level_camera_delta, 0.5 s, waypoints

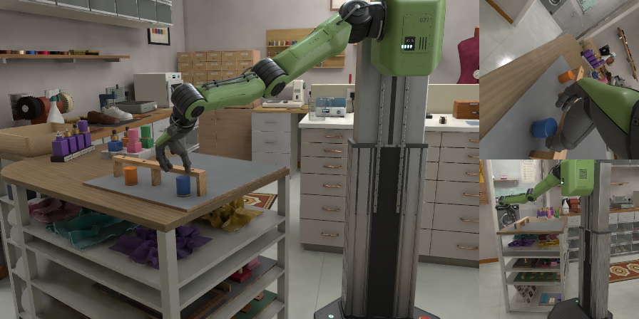R -178 284 1091, 21 94 27, -83 3 56, 56, tips 15 11 124, 23 83 126, 6 83 126, -10 40 66. Base. Camera 1260, 0 24 97, 100 2 0

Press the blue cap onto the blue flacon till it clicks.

R511542516503502500499t500500500m500500500r500500499 B500500500
